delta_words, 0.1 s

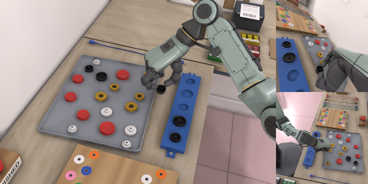R 101 640 696, -1 100 1, -95 0 -32, 11, tips 22 35 129, 24 75 131, 8 54 76, -14 51 68. Camera 681, 4 69 72, 100 -5 0

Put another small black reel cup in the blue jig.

R right 41 down 3 near 30 tipnear 1 tipright 1 close 11t500505498i501494498m500499500r500499500
